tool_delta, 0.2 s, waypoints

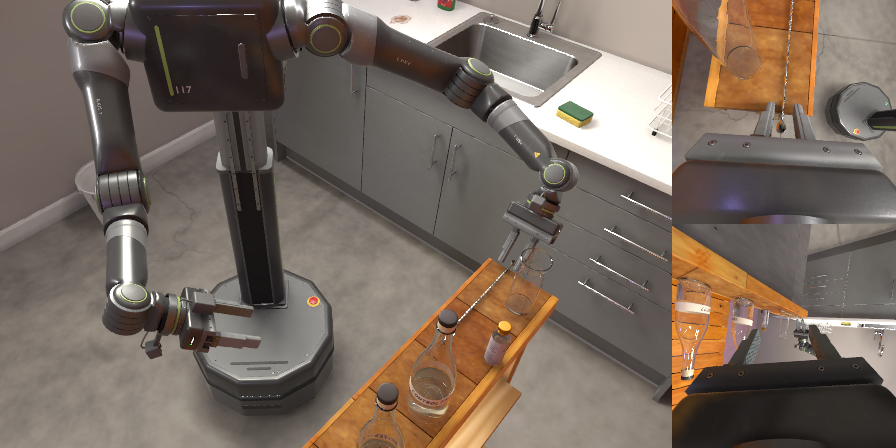R -151 825 568, 87 46 16, -28 20 94, 70. L 385 914 800, -40 81 -43, -74 0 67, 26. Camera 937, 0 71 71, 100 0 0

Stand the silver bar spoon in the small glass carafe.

R500500500 L493500508500500500500
